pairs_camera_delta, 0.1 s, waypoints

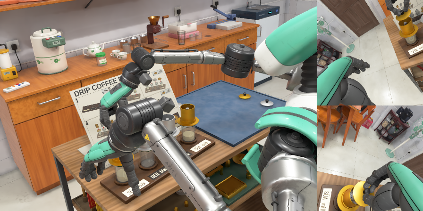R -125 65 968, 8 90 44, -96 19 -22, 8, tips 15 35 124, 24 58 126, 7 57 125, -10 41 61, -21 40 55. L -93 164 696, 7 90 44, 79 22 -57, 96, tips 15 12 123, 21 -106 124, 4 -106 125, -13 -107 122, -28 -104 102. Base. Camera 685, -7 -90 -43

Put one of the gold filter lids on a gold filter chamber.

R: position x=-1 y=+1 z=+0 rotation rx=-0.5 ry=+0.1 rz=+0.9 grip=-8 thumb thumb_x=+0 thumb_y=+5 thumb_z=-1 index index_x=-1 index_y=-3 index_z=-1 middle middle_x=+0 middle_y=-2 middle_z=+0 ring ring_x=+0 ring_y=+0 ring_z=+1 little little_x=+1 little_y=-1 little_z=+1 | L: position x=+0 y=-1 z=+0 rotation rx=-0.2 ry=-0.4 rz=-0.4 | base forward=+0 left=+0 turn_left=+0.0
